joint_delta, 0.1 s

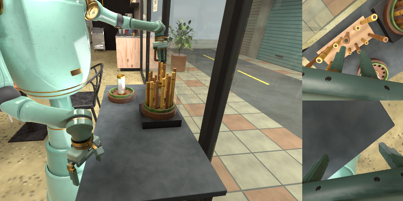R joints 3 3 -8 87 37 -106 42, 351 -216 57, 0 0 -100, 0 -100 0, 110. L joints -29 77 26 86 111 -89 -3, 337 612 313, 18 -7 -98, -32 -95 1, 31. Torso joints 497. Base. Camera 721 -544 567, -33 84 -44, 92 38 3

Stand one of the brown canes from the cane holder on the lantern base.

R500500501502501498500500 L539616333441572635427500 T499 B500500500
